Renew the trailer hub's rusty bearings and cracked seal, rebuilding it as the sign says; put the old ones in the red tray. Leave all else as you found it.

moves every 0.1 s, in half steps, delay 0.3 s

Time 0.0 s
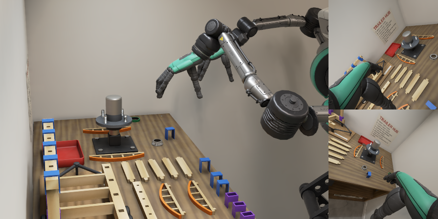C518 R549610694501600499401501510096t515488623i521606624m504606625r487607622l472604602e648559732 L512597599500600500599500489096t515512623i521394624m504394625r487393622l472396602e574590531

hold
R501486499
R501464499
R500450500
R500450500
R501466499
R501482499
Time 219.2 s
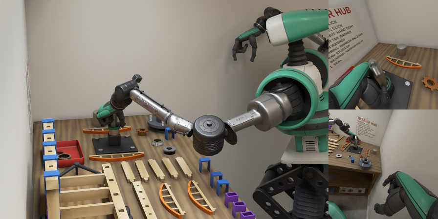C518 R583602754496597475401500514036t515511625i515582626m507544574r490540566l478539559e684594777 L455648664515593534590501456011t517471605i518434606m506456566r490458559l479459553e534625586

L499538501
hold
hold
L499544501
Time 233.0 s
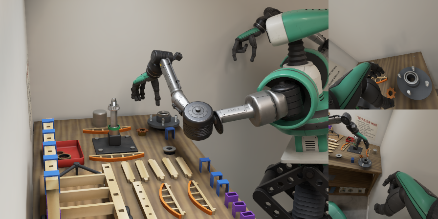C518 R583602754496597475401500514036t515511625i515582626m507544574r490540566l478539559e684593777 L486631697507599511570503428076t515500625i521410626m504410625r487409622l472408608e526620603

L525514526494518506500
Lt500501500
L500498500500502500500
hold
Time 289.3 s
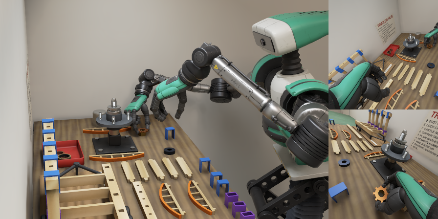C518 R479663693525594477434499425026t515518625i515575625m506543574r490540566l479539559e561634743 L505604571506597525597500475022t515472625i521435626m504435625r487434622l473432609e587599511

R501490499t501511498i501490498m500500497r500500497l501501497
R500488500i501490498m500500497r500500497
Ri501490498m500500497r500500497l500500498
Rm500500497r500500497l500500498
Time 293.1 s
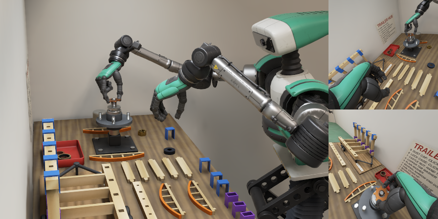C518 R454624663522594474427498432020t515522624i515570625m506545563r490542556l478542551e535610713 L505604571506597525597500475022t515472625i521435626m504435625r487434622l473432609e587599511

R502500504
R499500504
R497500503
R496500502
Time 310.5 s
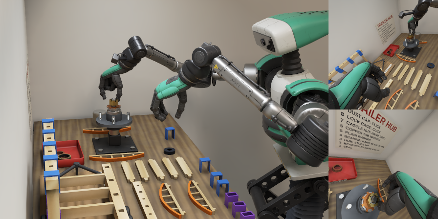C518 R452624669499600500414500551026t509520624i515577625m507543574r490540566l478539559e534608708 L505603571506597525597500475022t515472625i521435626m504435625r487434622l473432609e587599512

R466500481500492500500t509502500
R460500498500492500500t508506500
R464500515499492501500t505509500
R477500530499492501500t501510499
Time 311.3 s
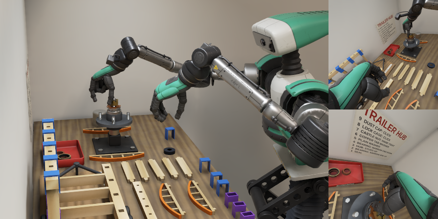C518 R444625664500600500408500540029t524516624i515577625m507543574r490540566l478539559e533606701 L505604570506597525597500475022t515472625i521435626m504435625r487434622l473432609e587599511

R538504500500490500500t489490502
R535502481500490500500t493487502
R523500467500490500500t497487501
R507500460501490499500t501490501
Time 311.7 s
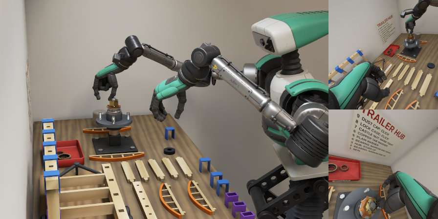C518 R448625670500600500406500534017t516528623i515577625m507543574r490540566l478539559e534608710 L505604571506597525597500475022t515472625i521435626m504435625r487434622l473432609e587599511

R491500463501490499500t502494500
R477500469500492500500t505498500
R468498484499492501500t505503500
R465500499500492500500t504505500
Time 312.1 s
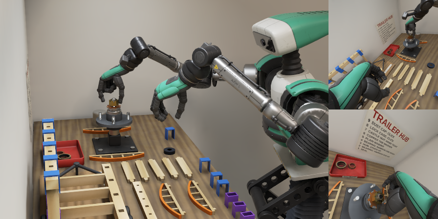C518 R452625664500600501404500528034t508511624i515577625m507543574r490540566l478539559e535610711 L505604571506597525597500475022t515472625i521435626m504435625r487434622l473432609e587599511

R468500516500490500500t503509500
R475500532500490500500t501512500
R490500540499492501500t496514500
R505500544499492501500t491513500
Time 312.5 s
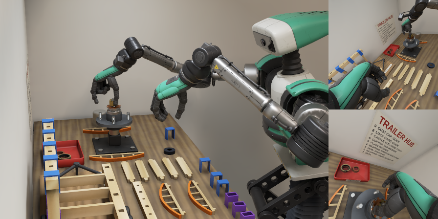C518 R446625660500600501402500522039t517506624i515577625m507543574r490540566l478539559e533608705 L505603571506597525597500475022t515472625i521435626m504435625r487434622l473432609e587599511

R521504539500490500500t489506500
R535504525501490499500t486497500
R541504503501490499500t489490501
R536502479500490500500t493488501
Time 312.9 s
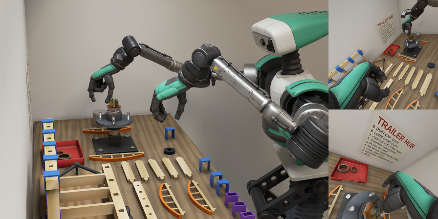C518 R444624666499600500401500516017t523528623i515577625m507543574r490540566l478539559e534608707 L505604570506597525597500475022t515472625i521435626m504435625r487434622l473432609e587599511

R523500467500490500500t498489501e503504506
R506500462500490500500t501493500e498494490
R492498465500490500500t504496500
R478500471500490500500t507499500
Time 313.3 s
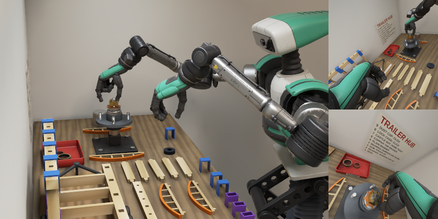C518 R451625666500600500400500510026t508519624i515577625m507543574r490540566l478539559e536611714 L505603571506597525597500475022t515472625i521435626m504435625r487434622l473432609e587599512

R467500482500492500500t508503500
R462500497500492500500t508508500
R465500514499492501500t505512500
R474500530499492501500t500515500
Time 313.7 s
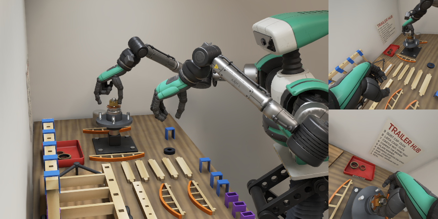C518 R450625660500600500400500503039t510506624i515577625m507543574r490540566l478539559e535610710 L505603571506597525597500475022t515472625i521435626m504435625r487434622l473432609e587599511

R488502541500492500500t495514500
R507502545501490501500t491509500
R522504538501490501500t488501500
R534504522500490500500t489493501
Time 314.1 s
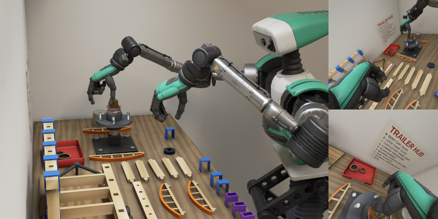C518 R444625660500600500400500497028t525517624i515577625m507543574r490540566l478539559e534608707 L505604570506597525597500475022t515472625i521435626m504435625r487434622l473432609e587599511

R538504500500490500500t493488501
R535502481500490500500t497487501
R523500470501490499500t501488501
R509500462501490499500t504491501
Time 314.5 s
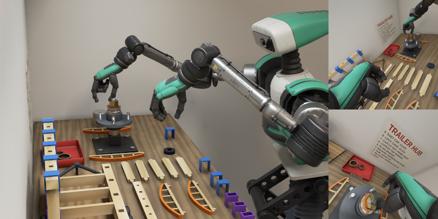C518 R447625666499600500400499492016t513529623i515577625m507543574r490540566l478539559e536610714 L505604571507597525597500475022t515472625i521435626m504435625r487434622l473432609e587599511

R492500462500492500500t506495501
R478500468500492500500t508499501
R467500482500492500500t507504501
R463500498500490500500t506508501
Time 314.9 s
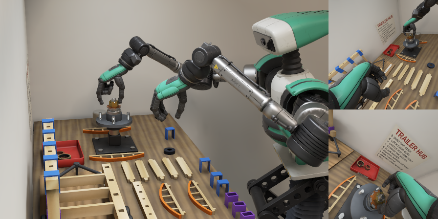C518 R452625662500600500401500485032t508513624i515577625m507543574r490540566l478539559e536612715 L505603571506597525597500475022t515472625i521435626m504435625r487434622l473432609e587599511

R466500515499492501500t502512500
R474500530499492501500t497514500
R488500541500492500500t493513499
R504502545500490500500
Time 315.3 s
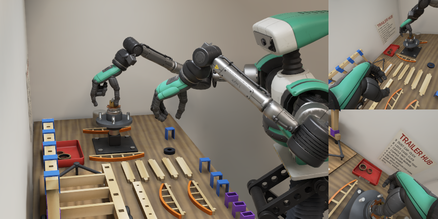C518 R447625657500600500403500477038t522507625i515577625m507543574r490540566l478539559e534610708 L505604570506597525597500475022t515472625i521435626m504435625r487434622l473432609e587599511

R521504539501490501500t487498500
R535504525501490501500t488490501
R537504508500492500500t491485502e511514535
R524502498t497483502
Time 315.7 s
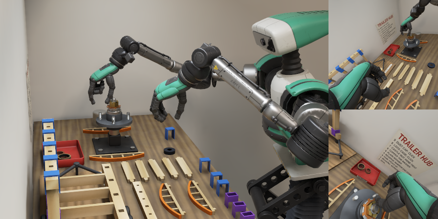C518 R444625661500600500404500473016t523529623i515577625m507543574r490540566l478539559e535609710 L505604570506597525597500475022t515472625i521435626m504435625r487434622l473432609e587599511

R508500497500498500500t501488501
Rt505497500
Rt505501500
Rt504503500
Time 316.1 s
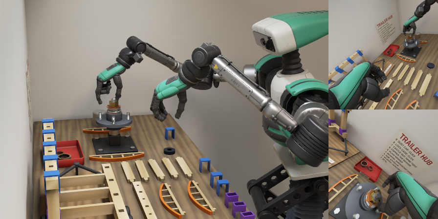C518 R450626664499600500405499468029t509516624i515577625m507543574r490540566l478539559e537612717 L505603571506597525597500475022t515472625i521435626m504435625r487434622l473432609e587599512

R501498501t503503500
R504498496500498500500t503503500
R512500481500496500500
R515500470500492500500t503503500
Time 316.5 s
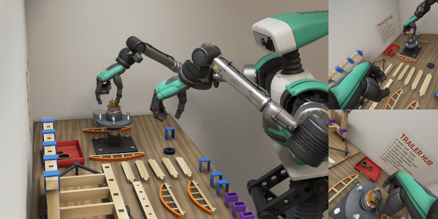C518 R450626665500600500405500468031t513514624i515577625m507543574r490540566l478539559e537612717 L505604571506597525597500475022t515472625i521435626m504435625r487434622l473432609e587599511

R507500460500492500500
R495498456500490500500t508504501
R478498465500492500500t505506500
R467498480500492500500t504510500
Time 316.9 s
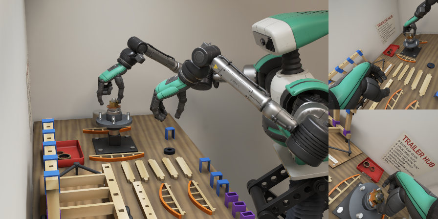C518 R452626662500600500407500464032t512513624i515577625m507543574r490540566l478539559e537613716 L505603571506597525597500475022t515472625i521435626m504435625r487434622l473432609e587599511

R462500497500492500500t502515499
R466500515500490500500t497511499
R477500530499490501500t493510499
R490500540499490501500t490506499
